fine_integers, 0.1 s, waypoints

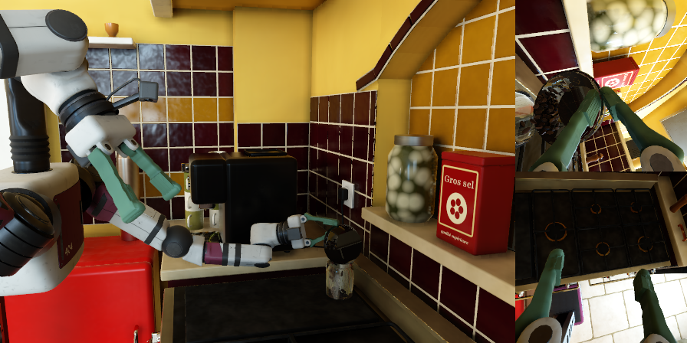R 295 -298 1297, 57 -22 -79, -36 -93 0, 100. L 728 110 1105, 83 -50 23, -13 23 97, 1. Camera 334 -797 1409, 20 97 -16, 98 -20 0
29522,-29756,129680,28146,-5321,9670,10000,72757,10982,110538,11560,7527,7584,135

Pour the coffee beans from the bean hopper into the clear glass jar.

29538,-29762,129618,28145,-5320,9675,10000,72710,11173,110504,11273,7638,7549,15
